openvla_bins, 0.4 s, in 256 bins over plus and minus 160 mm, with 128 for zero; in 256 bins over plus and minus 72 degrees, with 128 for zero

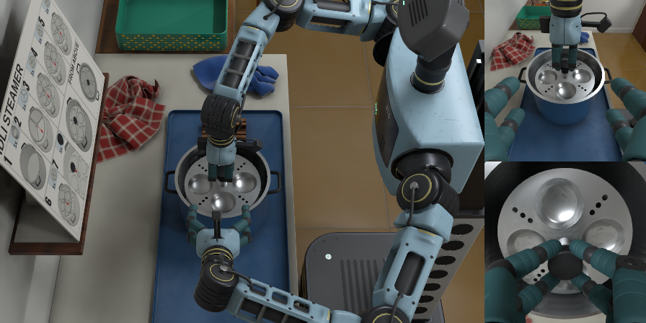R -47 24 1604, 0 57 82, -7 82 -57, 6, tips 19 -11 129, 19 12 129, -19 13 129, -19 -13 129. L -47 115 1401, 0 -49 87, 100 0 0, 90, tips 19 53 131, 19 -53 131, -19 -53 131, -19 53 131. Base. Camera 1503, 0 -57 -82

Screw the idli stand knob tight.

128 128 128 128 128 128 37 129 116 132 128 149 137 128 148 136 128 107 137 128 128 128 128 128 128 205 128 128 128 128 128 128 128 128 128 128 128 128 128 128 128
